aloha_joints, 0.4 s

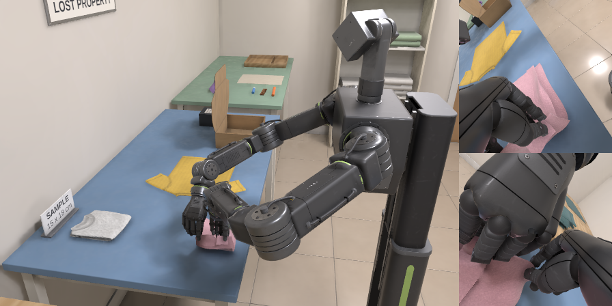R joints 60 9 -77 69 86 -47 -38, 522 121 73, 2 15 -99, 10 98 15, 0, tips 17 41 102, 18 51 107, 4 31 100, -11 39 103, -23 40 91. L joints 71 50 -94 109 86 -48 -26, 438 119 75, -3 11 -99, -16 98 12, 0, tips 12 -32 104, 18 -43 106, 1 -42 105, -11 -39 102, -24 -40 92. Torso joints 753. Base. Camera 247 1091 821, 16 -89 -42, -98 -17 -1
[1.242, 0.877, -1.646, 1.897, 1.495, -0.844, -0.456, 0.00, 0.012, -0.032, 0.104, 0.018, -0.043, 0.106, 0.001, -0.042, 0.105, -0.011, -0.039, 0.102, -0.024, -0.040, 0.092, 1.054, 0.160, -1.337, 1.201, 1.499, -0.828, -0.668, 0.00, 0.017, 0.041, 0.102, 0.018, 0.051, 0.107, 0.004, 0.031, 0.100, -0.011, 0.039, 0.103, -0.023, 0.040, 0.091, 0.753, 0.000, 0.000, 0.000]

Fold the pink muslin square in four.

[1.248, 0.870, -1.647, 1.901, 1.482, -0.853, -0.440, 0.00, 0.018, -0.067, 0.083, 0.015, -0.021, 0.094, 0.004, -0.033, 0.100, -0.011, -0.038, 0.102, -0.024, -0.040, 0.092, 1.054, 0.165, -1.331, 1.204, 1.506, -0.832, -0.674, 0.00, 0.018, 0.068, 0.084, 0.016, 0.025, 0.095, 0.004, 0.031, 0.100, -0.011, 0.039, 0.103, -0.023, 0.040, 0.091, 0.753, 0.000, 0.000, 0.000]
